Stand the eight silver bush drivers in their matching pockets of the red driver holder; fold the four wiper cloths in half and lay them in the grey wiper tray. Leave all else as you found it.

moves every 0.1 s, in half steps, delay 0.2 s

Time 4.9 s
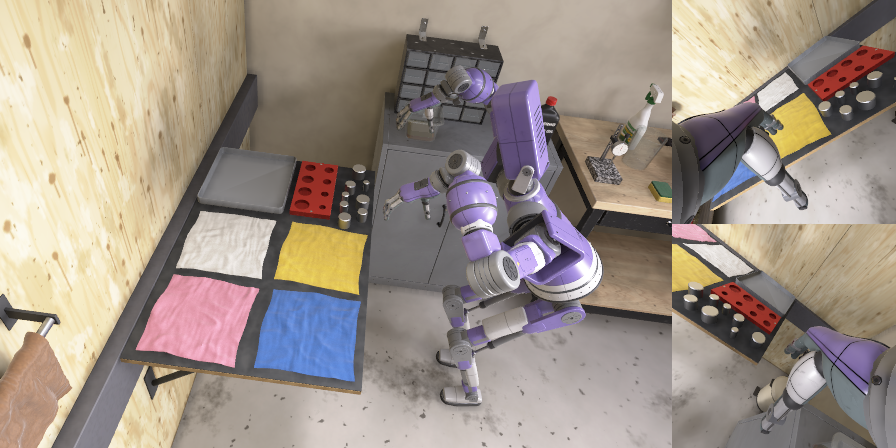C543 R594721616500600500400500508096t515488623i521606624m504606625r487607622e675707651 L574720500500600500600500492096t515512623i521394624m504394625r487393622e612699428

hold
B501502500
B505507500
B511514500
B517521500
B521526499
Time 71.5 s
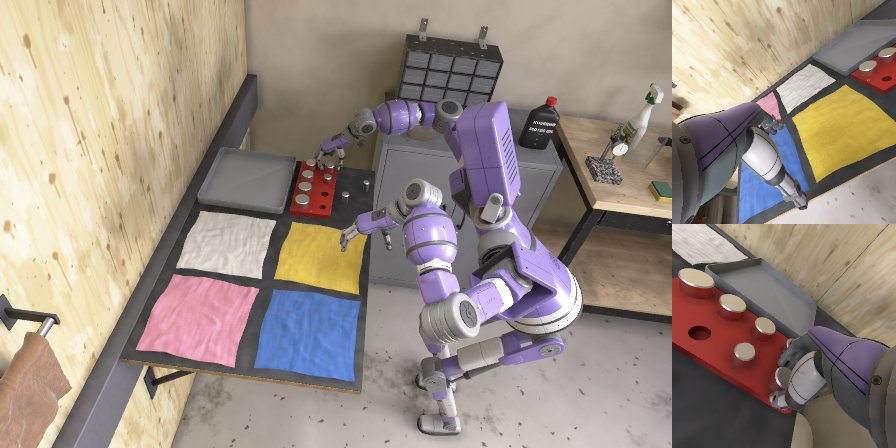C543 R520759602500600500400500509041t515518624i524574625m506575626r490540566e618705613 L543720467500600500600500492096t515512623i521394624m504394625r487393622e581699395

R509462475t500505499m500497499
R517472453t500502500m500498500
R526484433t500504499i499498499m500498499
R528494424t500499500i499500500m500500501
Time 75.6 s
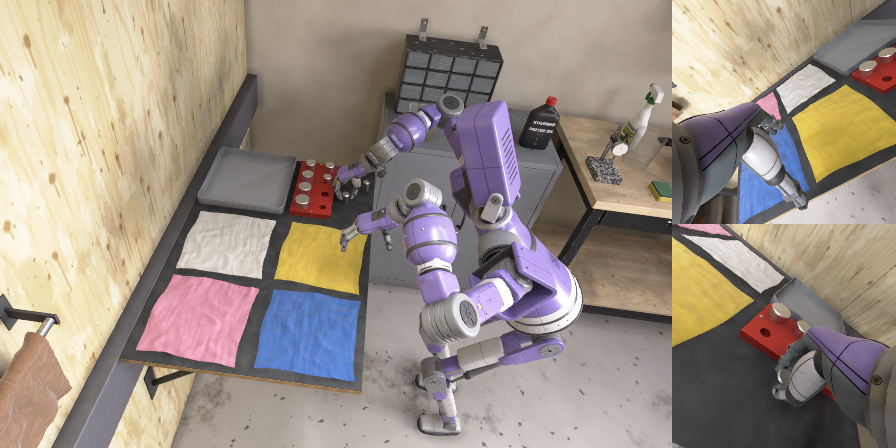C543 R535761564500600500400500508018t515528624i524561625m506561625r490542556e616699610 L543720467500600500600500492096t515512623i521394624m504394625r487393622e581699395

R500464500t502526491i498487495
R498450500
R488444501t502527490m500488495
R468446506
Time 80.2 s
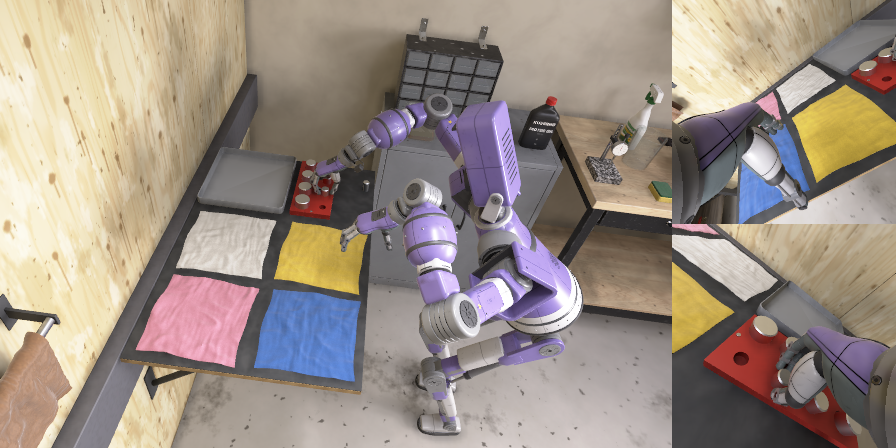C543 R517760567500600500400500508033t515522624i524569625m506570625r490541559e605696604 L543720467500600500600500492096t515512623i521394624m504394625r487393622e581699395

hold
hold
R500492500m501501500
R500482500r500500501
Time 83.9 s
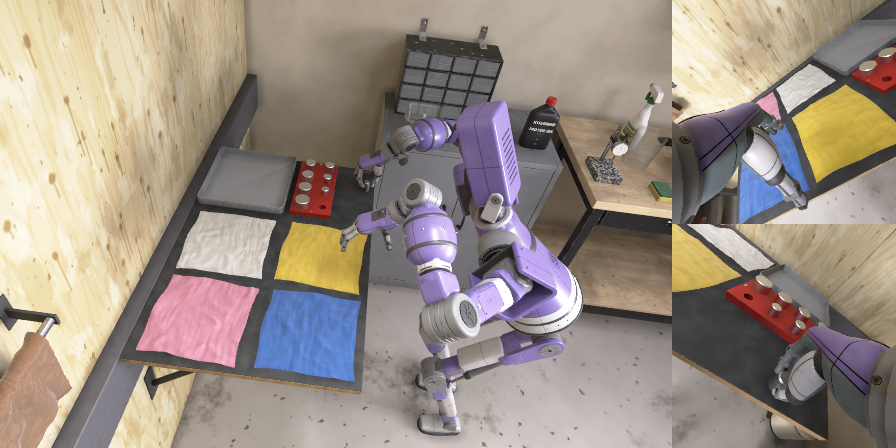C543 R554761582500600500400500509015t515530624i524559626m506560625r490540565e642724620 L543720467500600500600500492096t515512623i521394624m504394625r487393622e581699395

R498458500i498488496m500490496
R492448496t502520493r500500497
R485444487t502521493r500501497
R473460476m499489495
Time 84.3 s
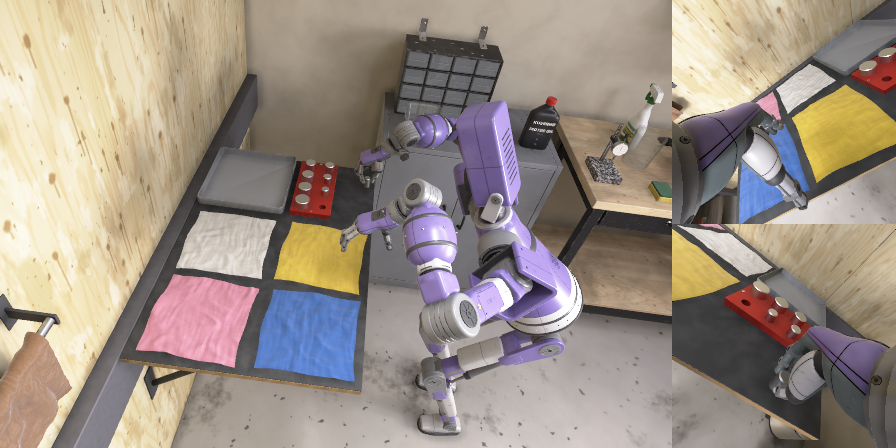C543 R554754582500600500400500509014t515531624i524559626m507561625r490540561e640720620 L543720467500600500600500492096t515512623i521394624m504394625r487393622e581699395

R462478468r500501497e459440488
R450494459
R441500452
R435500446t503523492i498487495r500501499
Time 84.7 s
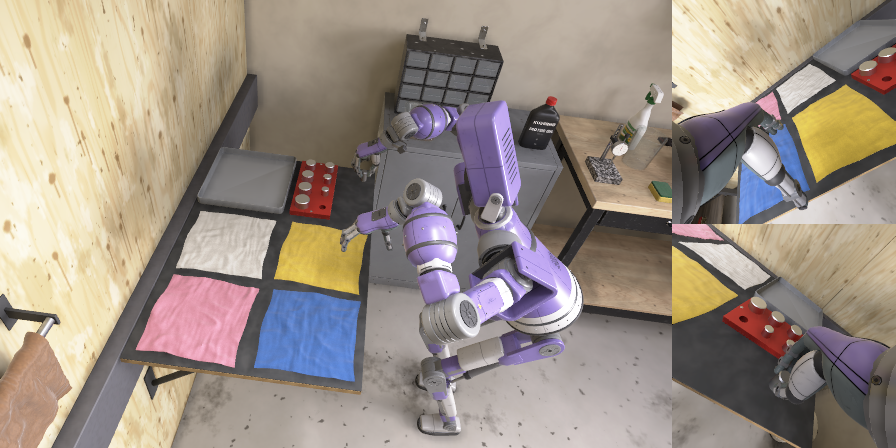C543 R547747577500600500400500509014t515531624i524559626m506560625r490541558e632707617 L543720467500600500600500492096t515512623i521394624m504394625r487393622e581699395

R431500442t503526490i497486494m499488494
R429500440t503527489i497485494m499487494r500501499
R429500440r500501499
R433500444500498502500
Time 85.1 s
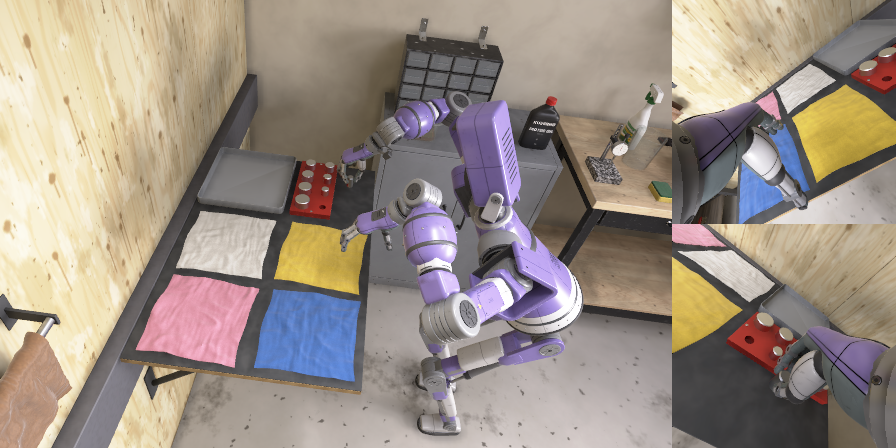C543 R534747566500600500400500509013t515531624i524558625m506560625r490542556e616693608 L543720467500600500600500492096t515512623i521394624m504394625r487393622e581699395

R441500450
R450504459
R460510468
R473524478
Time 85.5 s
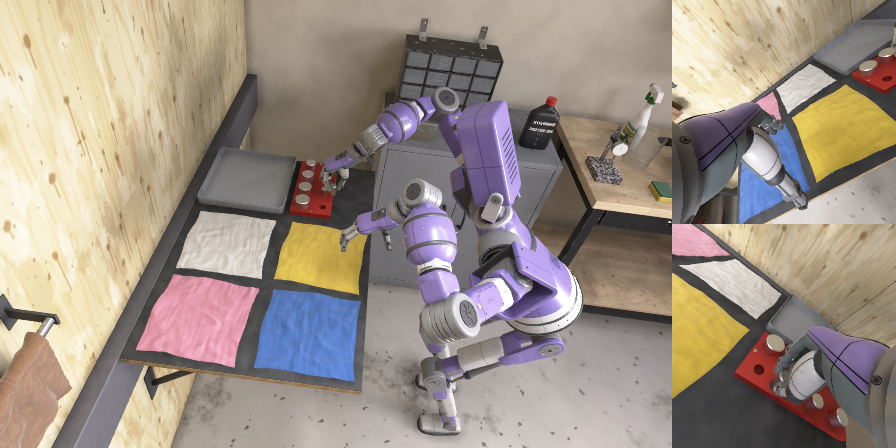C543 R520747554500600500400500508012t515532624i525558625m505561625r490543556e603687597 L543720467500600500600500492096t515512623i521394624m504394625r487393622e581699395

R485534489
R494534496
R500526500
R500514500
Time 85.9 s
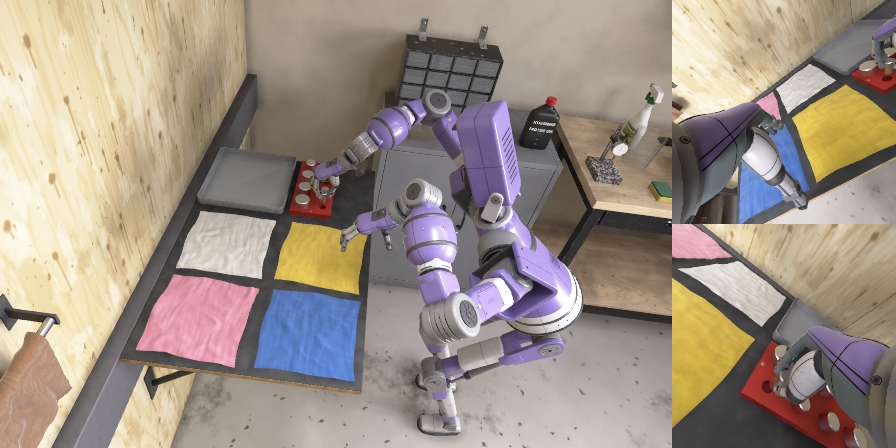C543 R515752550500600500400500508012t515532624i525558625m505561625r490543556e598689594 L543720467500600500600500492096t515512623i521394624m504394625r487393622e581699395

R500504500
hold
hold
R500500500
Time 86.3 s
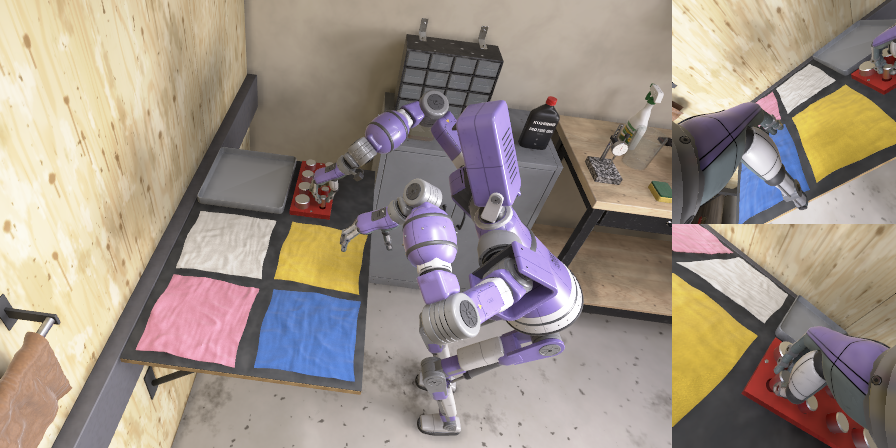C543 R515755550500600500400500508012t515532624i525558625m505561625r490543556e597689594 L543720467500600500600500492096t515512623i521394624m504394625r487393622e581699395

R500504498
R500508498
R502510498
R502510500
R500510500
R500508502
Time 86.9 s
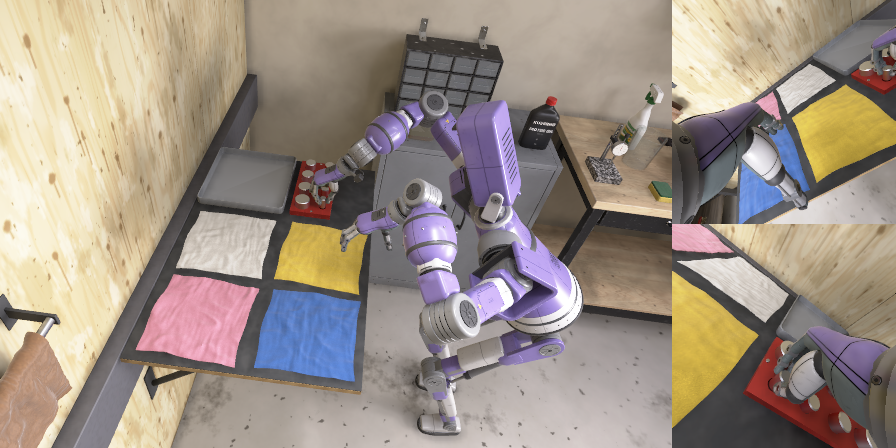C543 R515756550500600500400500508012t515532624i525558625m505561625r490543556e597690594 L543720467500600500600500492096t515512623i521394624m504394625r487393622e581699395

R500510502
R500510500
R500510500
R500510500
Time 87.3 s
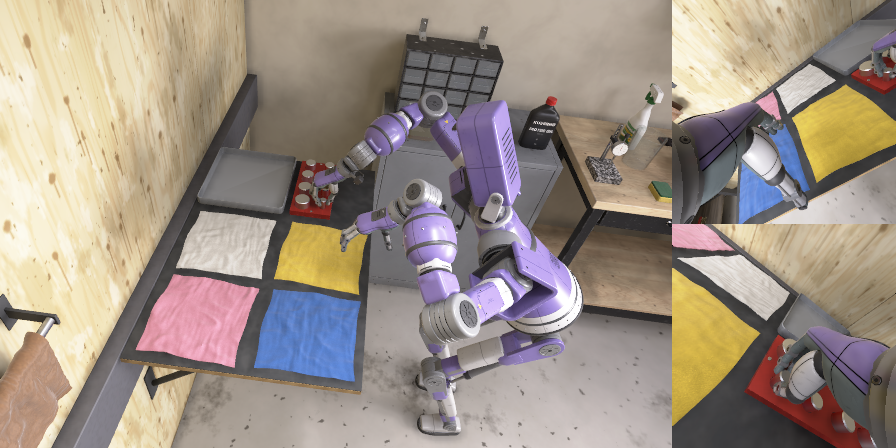C543 R515758550499600500400499508012t515532624i525558625m505561625r490543556e596690594 L543720467500600500600500492096t515512623i521394624m504394625r487393622e581699395

R500508500t504526490i496485494m500486493
R500506500
R500506500
hold
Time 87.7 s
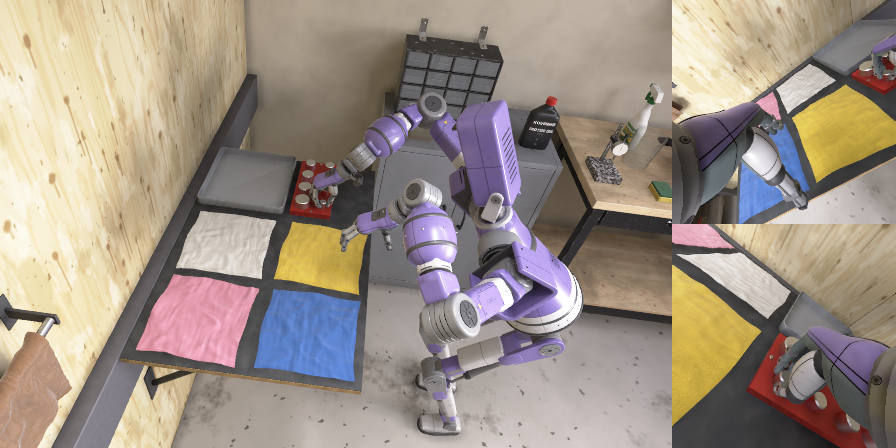C543 R515760550499600500400499508012t515532624i524558625m505561625r490543556e596691594 L543720467500600500600500492096t515512623i521394624m504394625r487393622e581699395

hold
R500500500
hold
hold
hold
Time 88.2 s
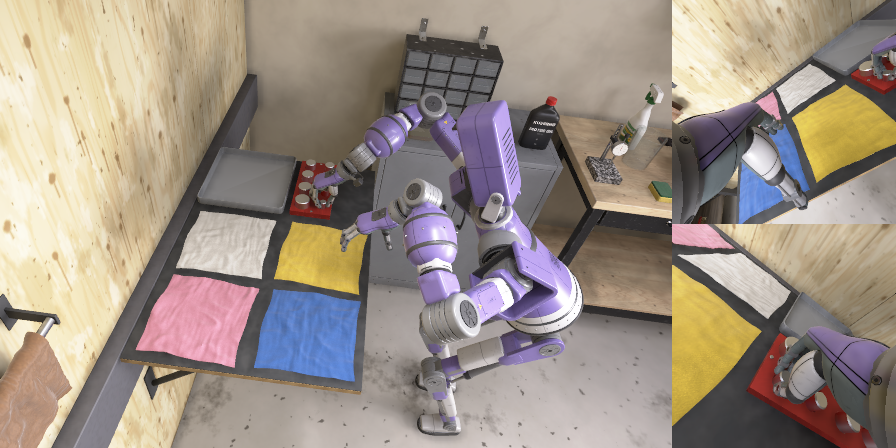C543 R515760550499600500400499508012t515532624i524558625m505560625r490543556e596691594 L543720467500600500600500492096t515512623i521394624m504394625r487393622e581699395

R500500500
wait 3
Rt503519494i497489496m500490496
Rt501506499i499497499m500497499
Rt500499500i500501500m500501500
Rt500499500i500501500m500502500
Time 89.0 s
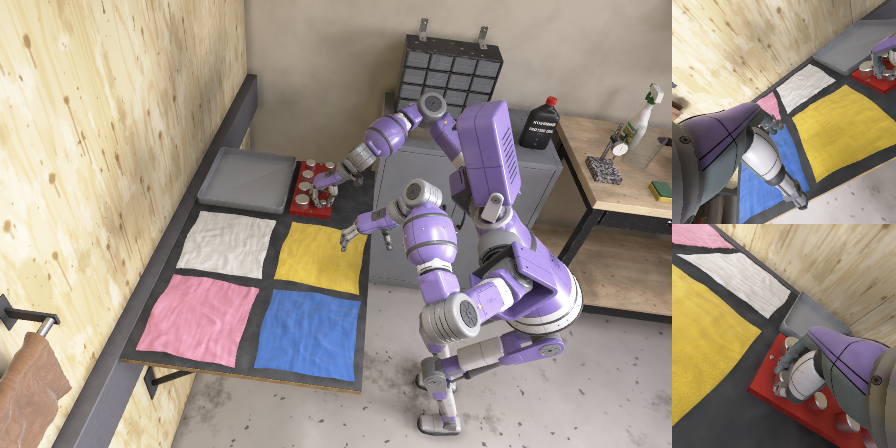C543 R515760550499600500400499508013t515531624i524558626m505560625r490543556e596691594 L543720467500600500600500492096t515512623i521394624m504394625r487393622e581699395

Rt500499500i500502500m500502500
Rt500498500i500502500m500502500
Rt500495500i500509500m500506500r500499502
Rt500493500i500510500m501507500r500499505
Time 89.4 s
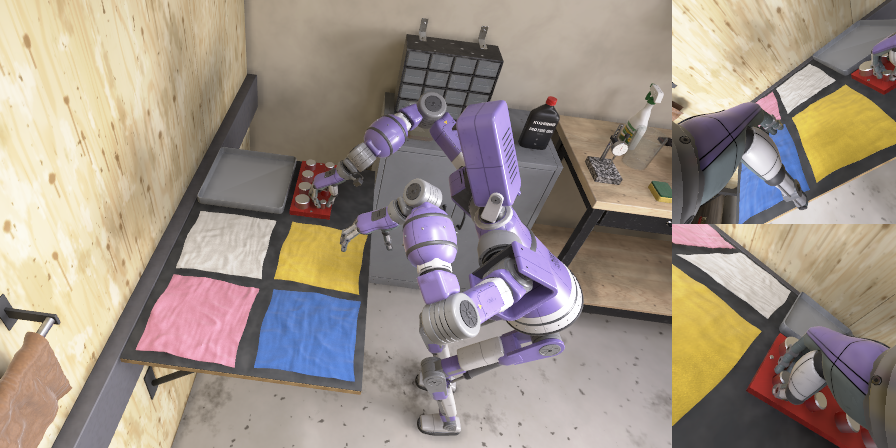C543 R515760550500600500400500508018t515529624i524560626m505563625r490543556e596691594 L543720467500600500600500492096t515512623i521394624m504394625r487393622e581699395

Rt500496500i500507500m501505500r500499505
Rt500499500r500499505
Rr500499505
Rr500499505
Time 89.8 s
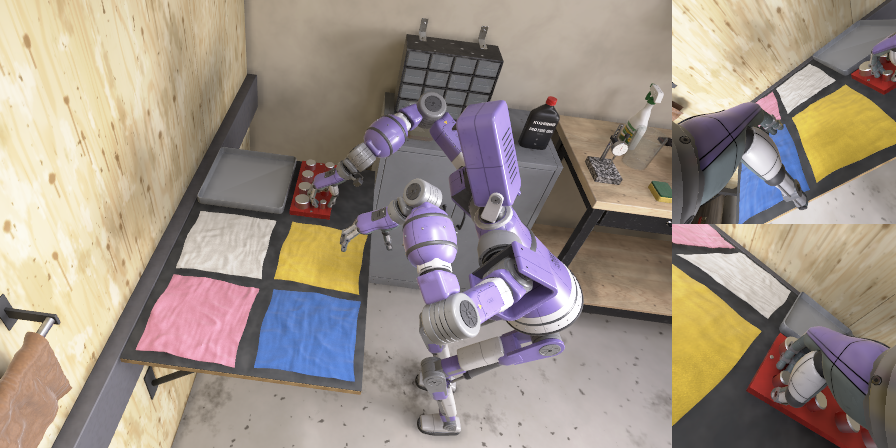C543 R515760550500600500400500508031t515523624i524569626m506569625r490542560e596691594 L543720467500600500600500492096t515512623i521394624m504394625r487393622e581699395

hold
Rm501501500r500499502
hold
L500502502t500497501i500503501m500503500r500503500
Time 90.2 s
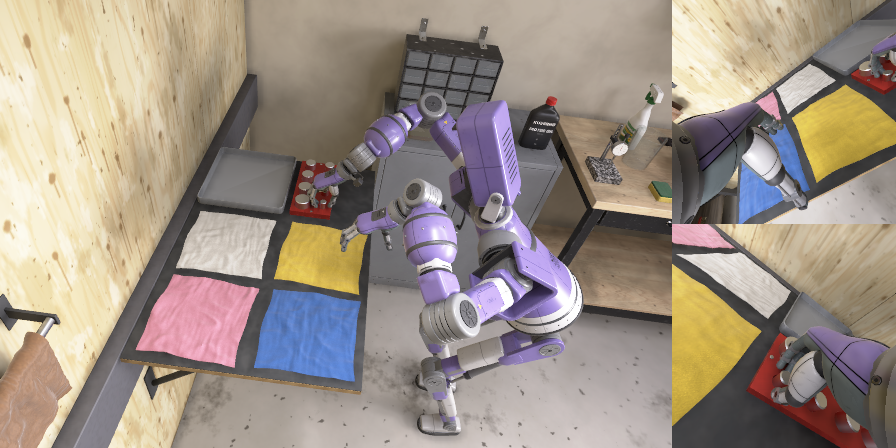C543 R515760550499600500400499508030t515524624i524569626m506569625r490540566e596691594 L543720467500600500600500492096t515512623i521394624m504394625r487393622e581699395

R500496500 L496506508t500492501i500508501m500509500r500509500
R500490502 L491512518500502500500t500488501i500511501m500512500r500512500
R500480502 L484520527t500489500i500512500m500512500r500512500
R500470500 L480526537500502500500t500489500i500511500m500512500r500512500
R500468500 L477530545500502502500t500488500i500511500m500512500r500512500
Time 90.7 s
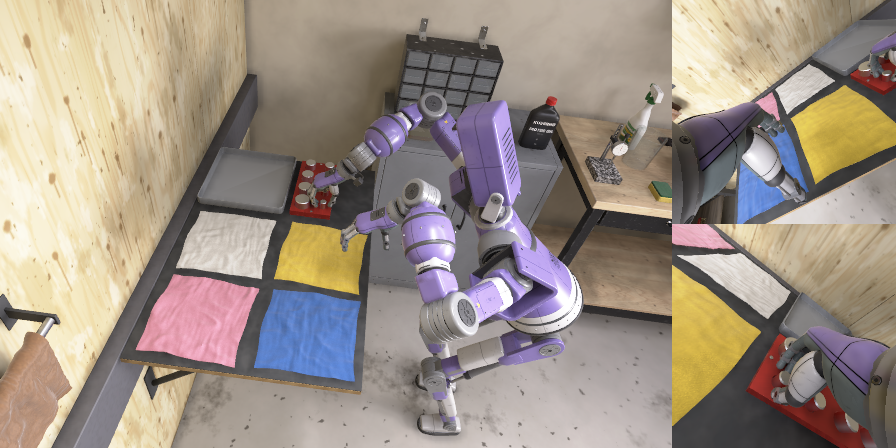C543 R515758550499600500400499508031t515524624i524569626m507570625r490540566e597690594 L542722469500600500600500491083t515502624i521404626m504404625r488403622e579699397

R502468500500502498500 L475534551500504502500t500487500i500512500m500512500r500512500
R506472500500504500500m499500500 L471540556500504500500t500498500i500502500m500503500r500505500
R514476499500506500500 L469542558500504500500t500490500i500505500m500503500r500505500
R524480501500506500500 L468540560502504502500t500499500m500503500e469510548
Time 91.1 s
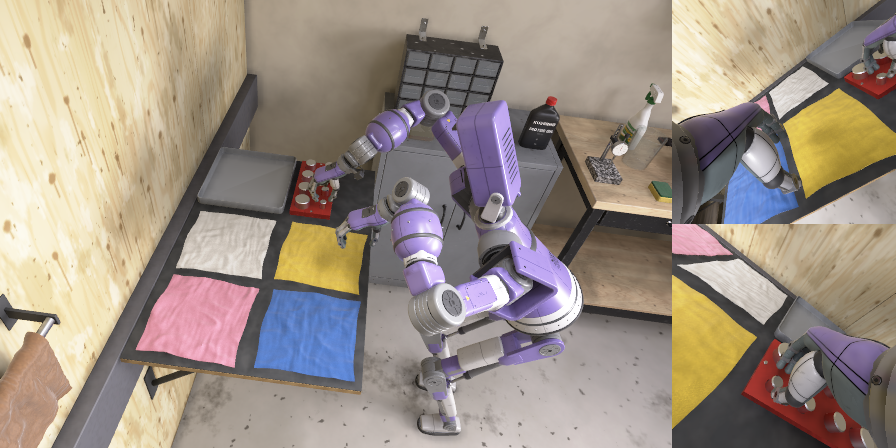C543 R515751550500600500400500509031t515524624i524569626m507570625r490540566e598687594 L537729479499600500599500489055t515489624i521418625m504418625r488418622e572701405

R534482502500506500500 L469540558502504502500t500496500i500505500m500505500r500504500e473508547
R542486502500506500500 L471538554500504502500t500496500m500502500
R544488501500506500500 L473536551500504502500t501483497i500509499m500504499
R546492501 L475532547t500499500i500501500m500502500
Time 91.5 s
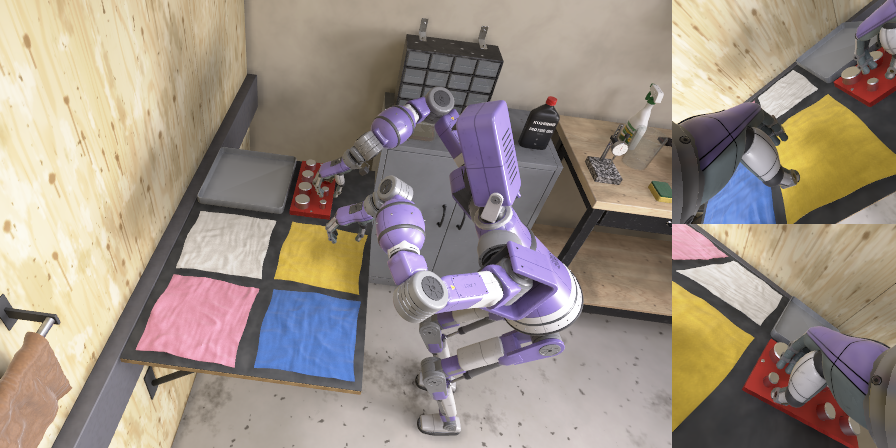C543 R521747550499600500401499513031t515524624i524569626m506570625r490540566e603685596 L530737491499600500599501486049t515485624i521422626m504421625r488422622e566703415

R542496502500504500500 L480528541502502502500m500501500
R534498502 L484522531t499508501
R524498501500502500500 L489514519500502500500
L493506510500502500500
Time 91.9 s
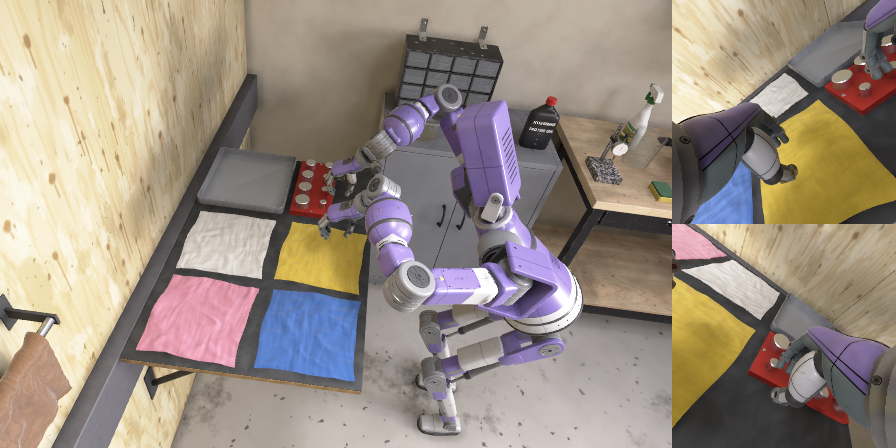C543 R530746550499600500401499517031t515524624i524569626m506570625r490540566e609684599 L525744501498600500599502484043t515481624i521424626m504423625r488422622e562706422

R504500500
hold
hold
hold
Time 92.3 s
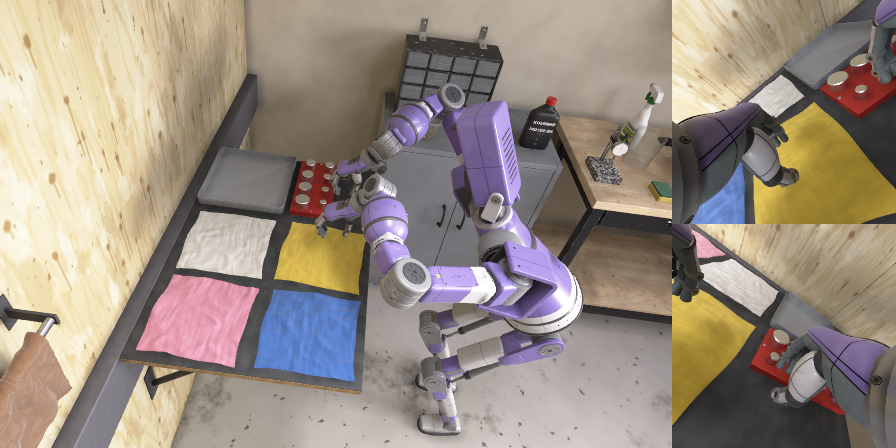C543 R532746551499600500401499517031t515524624i524569626m506570625r490540566e610684600 L524745502498600500599502483045t515483624i521423626m504423625r488422622e561707424

Rt500496501i500506501m500502501r500500501
Rt500484502i499518502m500512502r500498515
Rt500472501i498530500m499525502r499510540
Rt501471498i497529497m498532499r497549553
Rt500478496i498519496m498525498r498566540
Rt500489497r499556516
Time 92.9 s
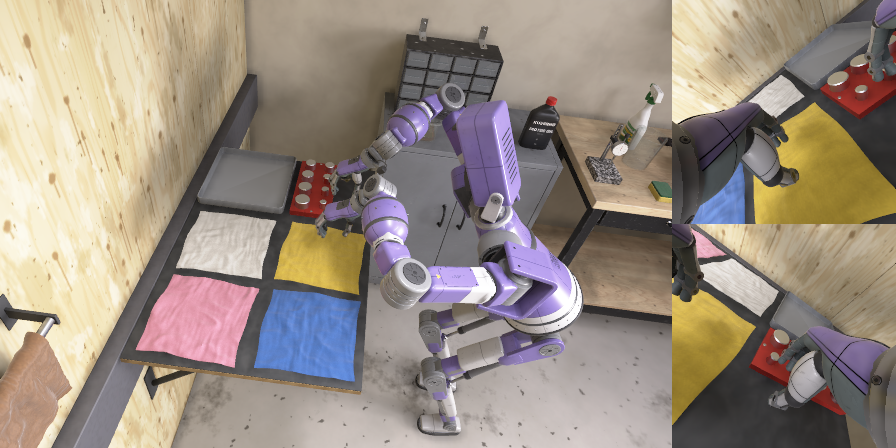C543 R532746551499600500401499517071t515504627i523593627m506587628r489541594e610684600 L524745502498600500599502483045t515483624i521423626m504423625r488422622e561707423

Rr500524500
Rr500509498
hold
B501504500
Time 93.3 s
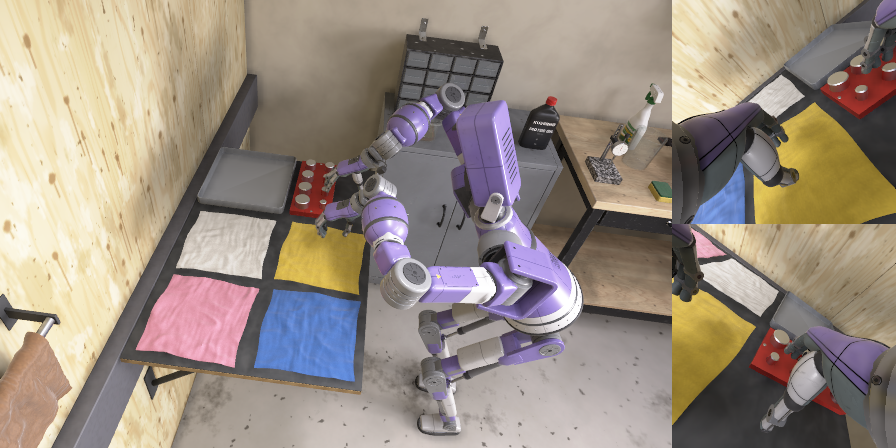C543 R532746550499600500401499517096t515488623i522605624m504606625r488603622e610684600 L524745502498600500599502483045t515483624i521423626m504423625r488422622e561707423

B504512500
B506520500
B508526500
B509530500
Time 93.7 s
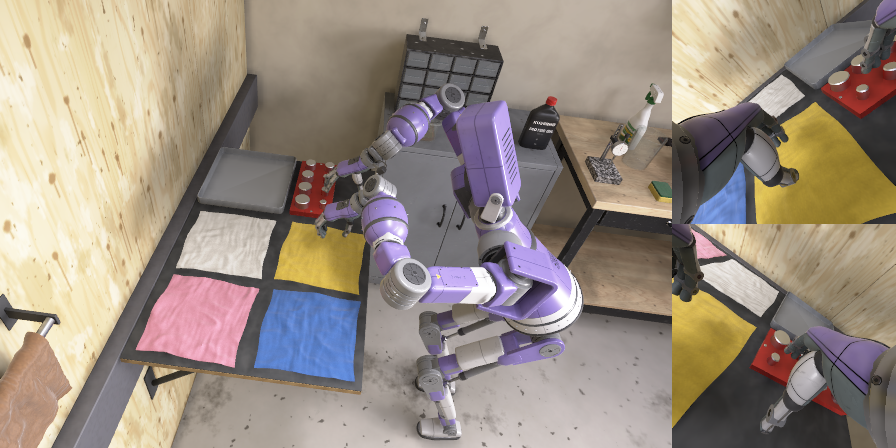C543 R531746548499600500401499517096t515488623i522606624m504606625r488607622e608684596 L523745500498600500599502483045t515483624i521423626m504423625r488422622e560707419

B510533500
B510534500
B510532500
B509529500
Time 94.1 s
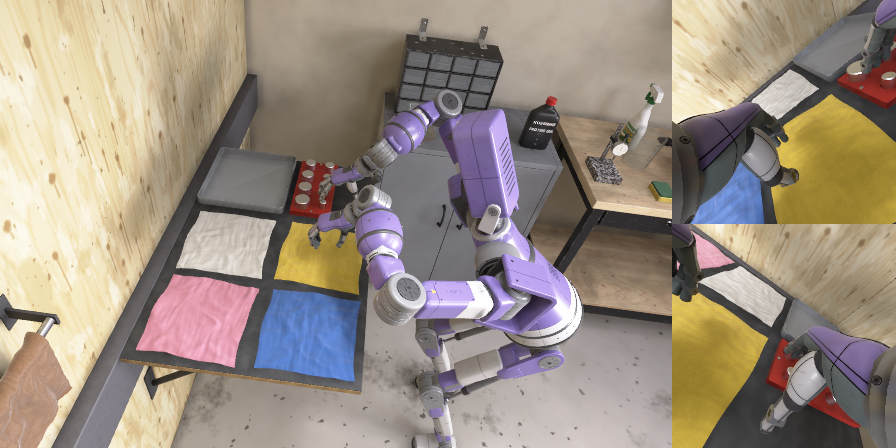C543 R526746535499600500401499517096t515488623i522606624m504606625r488607622e603684583 L518745487498600500599502483045t515483624i521423626m504423625r488422622e555707406

B508525500
B506518500
B503511500
hold
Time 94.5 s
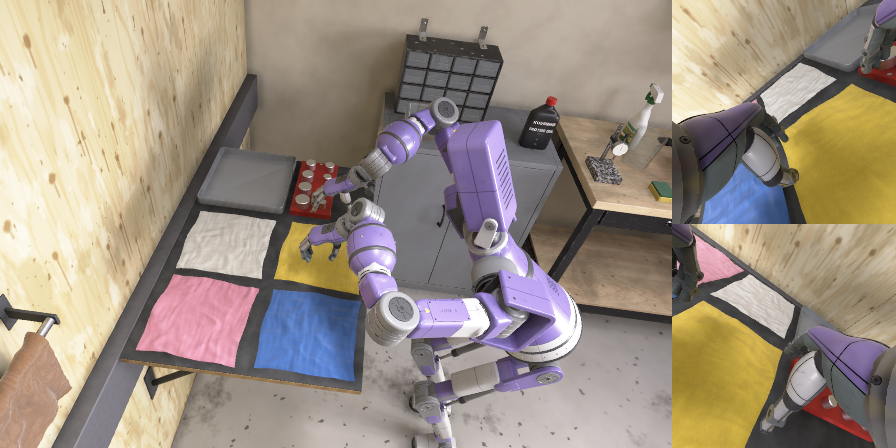C543 R521746523499600500401499517096t515488623i522606624m504606625r488607622e599684572 L513745475498600500599502483045t515483624i521423626m504423625r488422622e550707396

hold
hold
hold
hold
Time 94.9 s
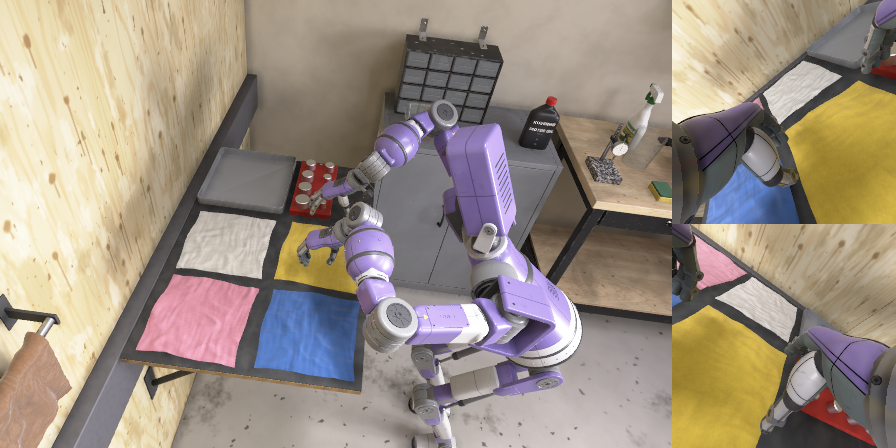C543 R521746522499600500401499517096t515488623i522606624m504606625r488607622e599684571 L513745474498600500599502483045t515483624i521423626m504423625r488422622e550707395

hold
hold
hold
hold
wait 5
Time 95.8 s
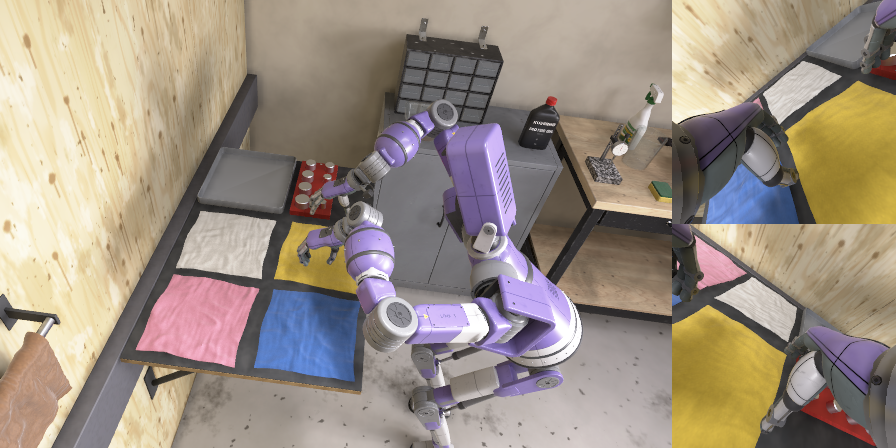C543 R521746522499600500401499517096t515488623i522606624m504606625r488607622e599684571 L513745474498600500599502483045t515483624i521423626m504423625r488422622e550707395

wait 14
R500504500t500508501i499492501m500497500r500497500 L500504500
R500508500t500513501i499486501m500491500r500491500 L500508500
R500514500t500515501i500484501m500488500r500488500 L500516500
R500518500t500513500i500487500m500488500r500489500 L500520500
R500524500t500513500i500487500m500488500r500488500 L500524500
R500526500t500513500i500488500m500488500r500488500 L500526502
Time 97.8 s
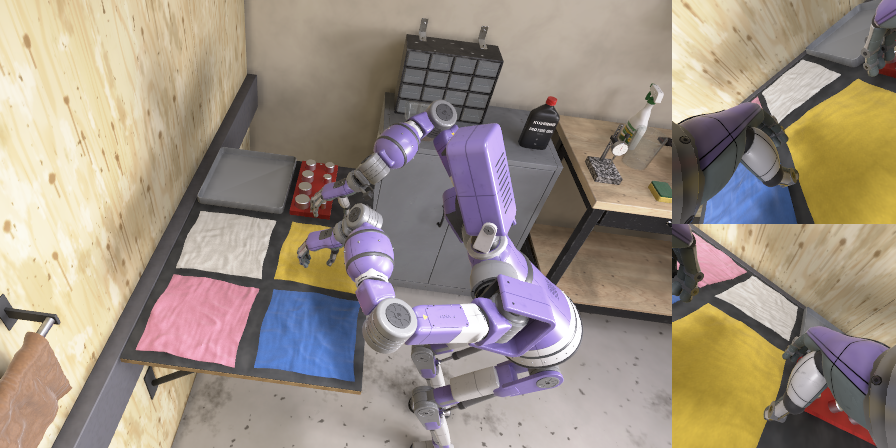C543 R521748522499600500401499517073t515503624i521589625m504594625r488595622e598685571 L513748474498600500599502483045t515483624i521423626m504423625r488422622e550708395

R500530500t500507500i500494500m500488500r500488500 L500530502
R500530500t500505500i500496500m500490500r500490500 L502532502
R500530500t500503500m500495500r500495500 L502532500
R500528500t500501500m500500499r500497500 L500530500
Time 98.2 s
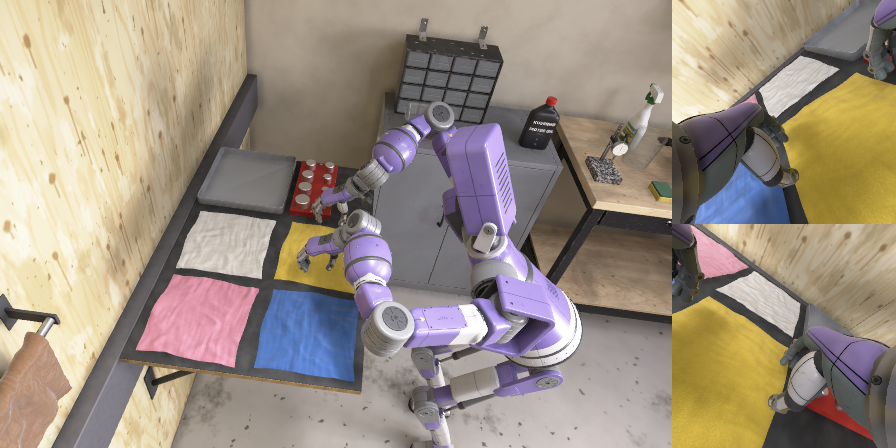C543 R521754522499600500401499517050t515514624i521578625m504580625r488581622e596687572 L513754474498600500599502483045t515483624i521423626m504423625r488422622e549712395

R500530500500498502500t501509499i500494499m500499499 L500530500500498500500
R500528500t500501500i500499500m500499500 L500530502
R500524502t500507499i500496500m500496500 L502526502e500504498
R500520500t500496501i500503501m500499501e492510502 L502522502e498504500
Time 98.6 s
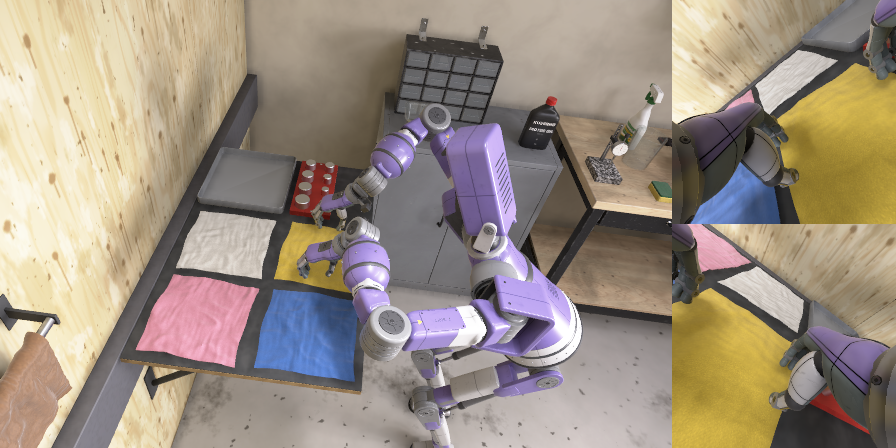C543 R521760522498600500401498516041t515520624i521574625m504578625r488578622e595689572 L513760474498600500599502484045t515483624i521423626m504423625r488422622e549715395

R498516500 L500516500
R500514500 L500514500
hold
hold
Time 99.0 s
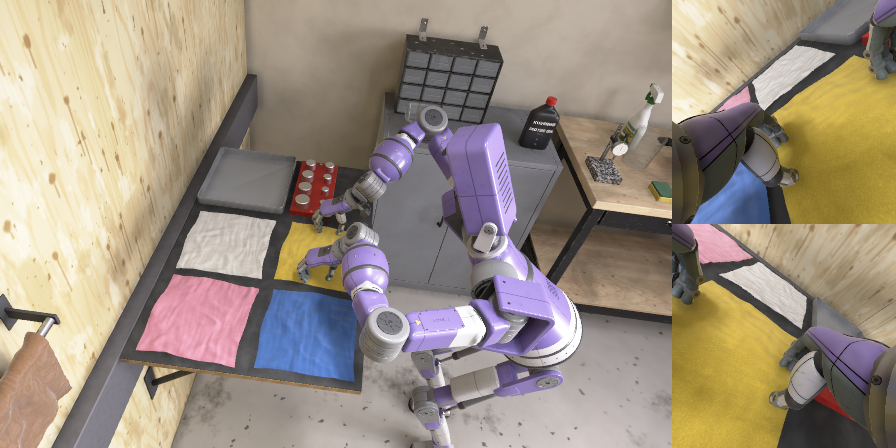C543 R521764522498600500401498516045t515517625i521576626m504577625r488578622e593691572 L513764475498600500599502484045t515483624i521423626m504423625r488422622e548716395

R500500500 L500500500
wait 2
R500504500 L500502500
R500506500 L500506500
R500508500 L500508500
R500508500 L500506500
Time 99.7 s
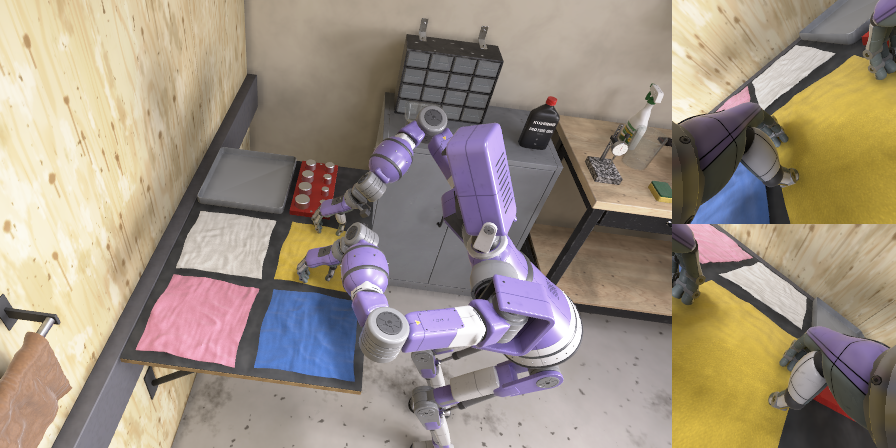C543 R521764522498600500401498516045t515517625i521577626m504577625r488578622e593691572 L513764475498600500599502484045t515483624i521423626m504423625r488422622e548717395

R500508500 L500506500
R500508500 L500508500
L500508500
L500510500
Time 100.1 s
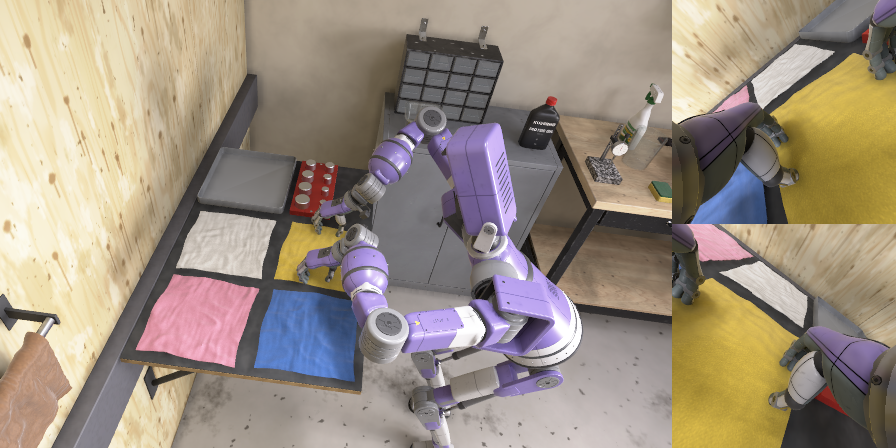C543 R521765522498600500401498516045t515517625i521577626m504577625r488578622e592691572 L513765475498600500599502484045t515483624i521423626m504423625r488422622e548717395

Rt500500499
hold
R500508502 L500508500
hold
Lt501501501
Rt500500501
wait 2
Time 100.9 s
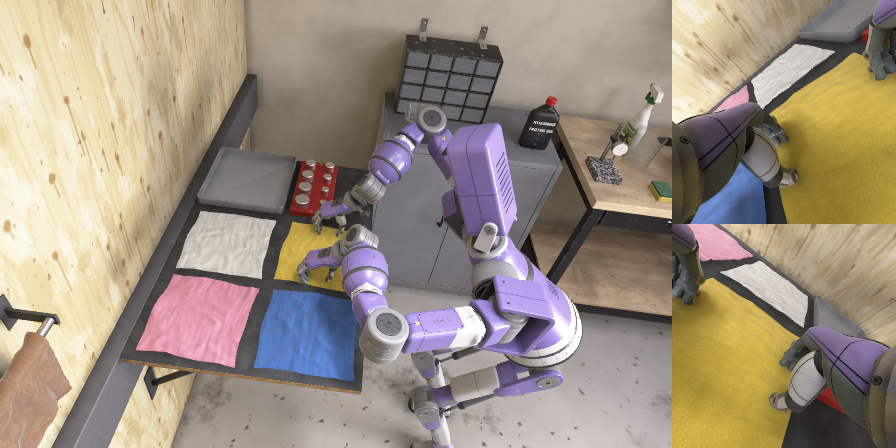C543 R521766522498600500401498516045t515517624i521577626m504577625r488578622e592691572 L513765475498600500599502484045t515483625i521423626m504423625r488422622e548717395

R500508502500500498500 L498508500
R500508502500500496500 L498508500500500498500
L498508500500500496500
R500506502 Lt501501500
Rt501500500
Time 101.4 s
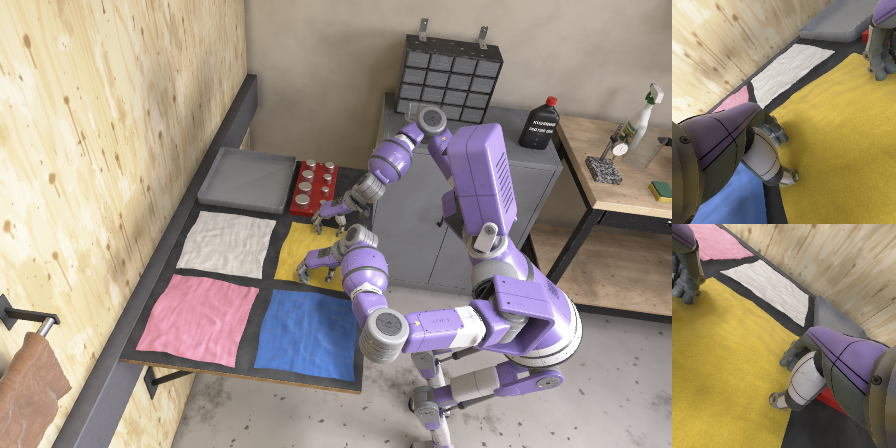C543 R521766522500600500401500516045t515517624i521577626m504577625r488578622e592691572 L513765475500600500599500484045t515483625i521423626m504423625r488422622e548718395

R500508502
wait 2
Rt500502500i500498500m500499500r500495500 Lt500498500i500501500r500504500
Rt500508499i500495499m500498499r500493500 Lt501492499i500504499m500502500r500506500
Rt501513498i500493499m500496499 Lt501487498i500507499m500503500
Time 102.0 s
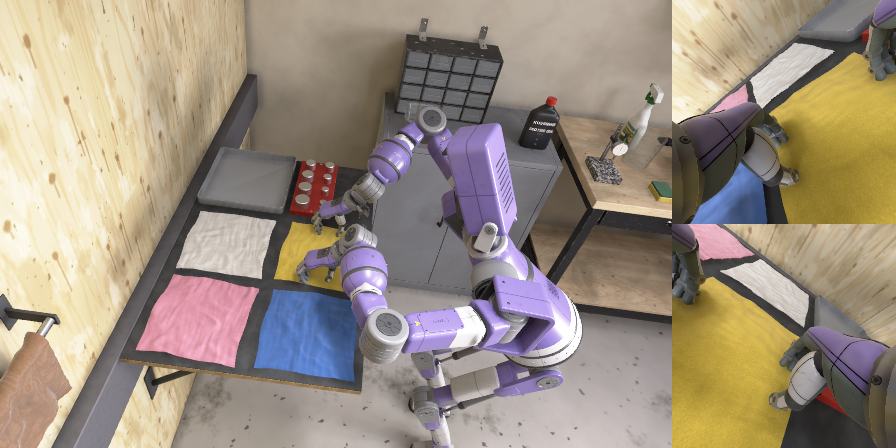C543 R521766522500600500401500516045t515517624i521576626m504577625r488577622e592691572 L513766475500600500599500484045t515483625i521423625m504423625r488423622e548718395

Rt501514498i500492499 L500508500t501485498i500508499m500504500
Rt501520496i500491498m500495499r500498500 Lt501481496i500510499m500507499r500503500
Rt501519496i500491498m500494499r500497500 Lt501488497m500508499r500504500
Rt501515496i500491498m500494499r500496500 Lt500493498i500506499m500508499r500505500
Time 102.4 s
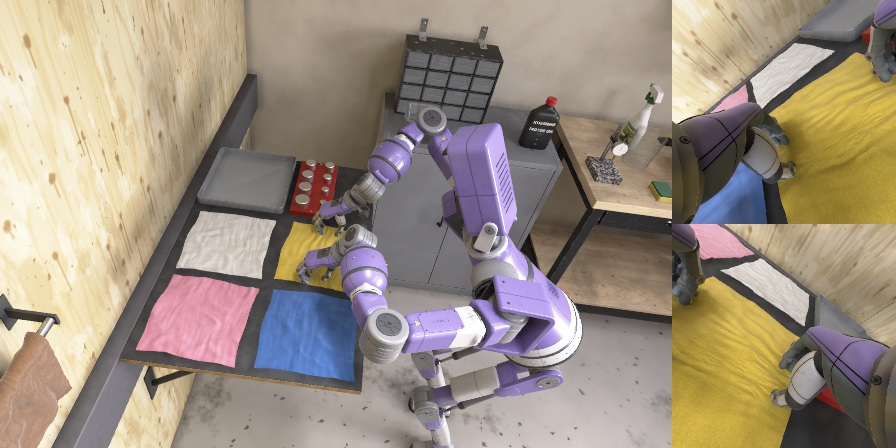C543 R521766522500600500401500516033t515524623i521570625m504574624r488571622e592691572 L513766475500600500599501484029t516471623i521430624m504424625r488428622e548718395

R502506500t500505499m500495500r500496500 L504508498t499514503i500494501m500504501r500499500
R504506500t500498502i500499501r500496500 Lm500503501r500497500
R504508500t499493503i500502501m500497501r500496500 Lm500503501
Rt499493503 Lm500504501
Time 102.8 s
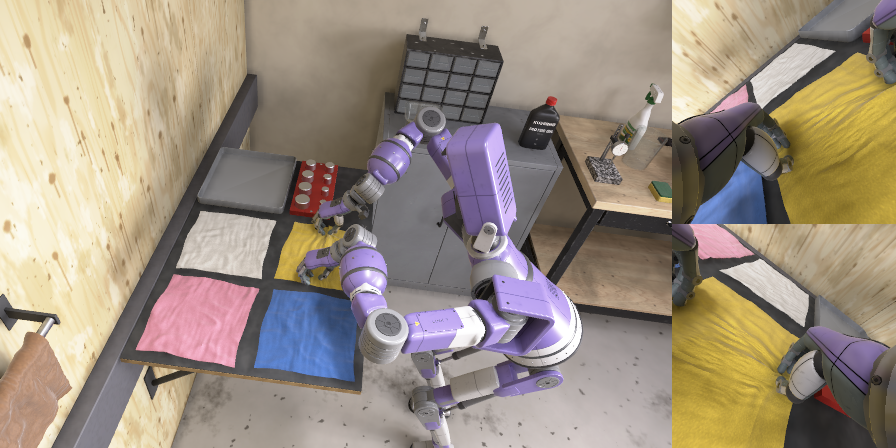C543 R520766522499600500401499516011t516539620i521561623m504570624r488566622e592691572 L513766475499600501599501484028t515472623i521432625m504427625r488430622e548718395

Rt499494502i500502501m500496501r500497500 Lm500505501
Ri500502501r500499500 Lt500499500m500501500r500503500
Rt500494501i500503501m500498500r500502500 Lt500492499i500503500m500502499r500504500
R504510500t500492501i500504501m500499500r500506500 Lt501485497i500507499m500504498
Rt500491502i500505501r500506500 L502508500t501481495i500509498m500506498
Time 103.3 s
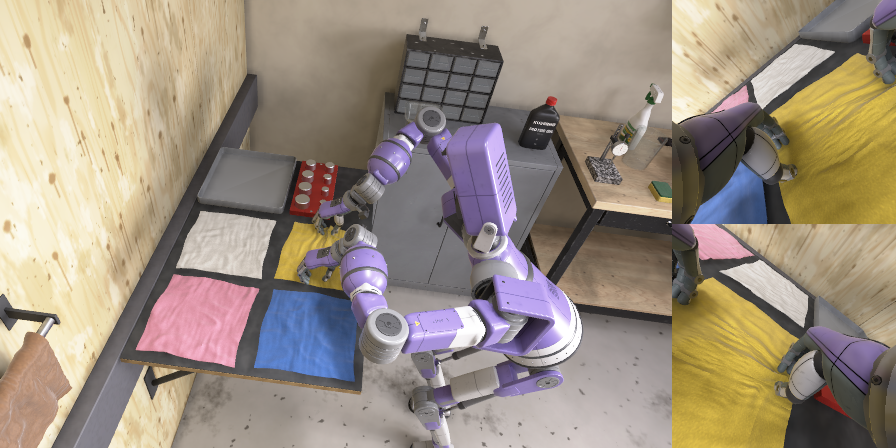C543 R520766522499600500401499516018t515534623i521564624m504569625r488563622e592691572 L513765475499600501599501484033t515476624i521429625m504427626r488430622e548718395

Rt500493502i500503501m500497501r500502500 Lt502477492i500513496m500510498r500501500
R504508500t500496502i500502501m500500501r500498500 Lt502485494r500502500
Rt500501500i500498500m500499500r500495500 Lt501494498i500505499r500503500
Rt500504499i500496499m500498499r500495500 L502506500t498521507i500491503m500500502r500499500
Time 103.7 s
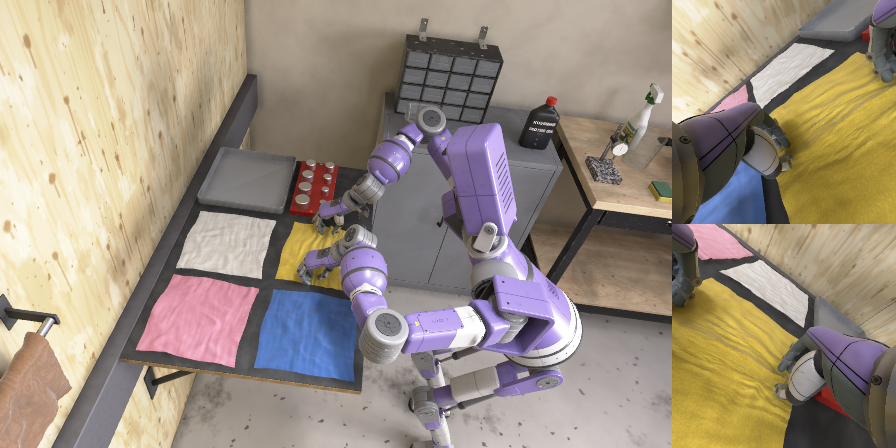C543 R520766522499600500401499516022t515531623i521566625m504569625r488568622e592691572 L513766475500600500599500484003t517454618i521441622m504432624r488433622e548718395

Rt501508498i500494498m500497499 Lt498519507i500494503m500501502r500501500
Rt501510497i500493498m500496499 L502508500t499511505i500495502m500498502r500503500
Rt502517495i500491498m500494499 Lt501493498i500502500m500501500
Rt502519493i500490497m500492498 Lt502483495i500507498m500503499
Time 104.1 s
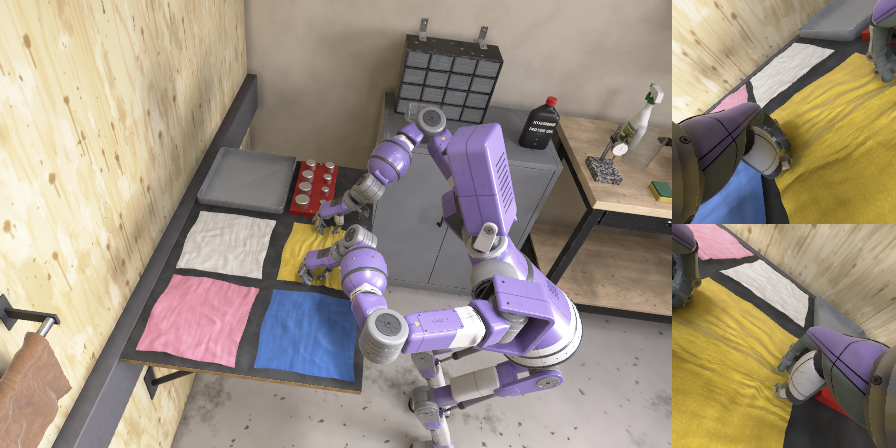C543 R521766522499600500401499516019t515532623i521563625m504569625r488563622e592691572 L513766475500600500599501484014t515465623i521438624m504434624r488434622e548718395

Rt502520491i499488496m500490498r500499500 L500510500t503476490i499512496m500506498r500502500
Ri499489496m501490498r500498500 L502508500t502481492i499512496
Rt502516492i499487495m501492498r500497500 Lt502484492i499512496m500507498
R500500500500500500500t503516491i500485494m500494498r500496500 L500500500500500500500t498515506i501495502m500496502r500502500
